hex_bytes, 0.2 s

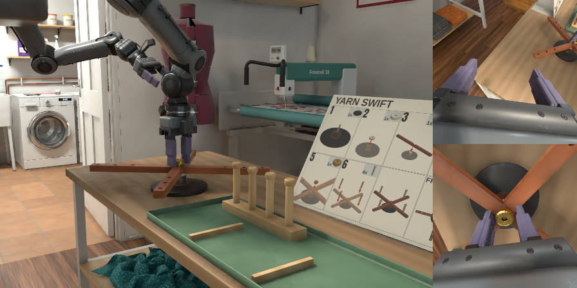R -104 249 1184, 0 100 0, 71 0 70, 40. L -196 45 1668, 73 56 -39, -52 9 -85, 94. Base. Camera 331, 0 17 99, 100 0 0

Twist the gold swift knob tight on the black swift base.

800800800800800800FFF800800800800800800000800800800
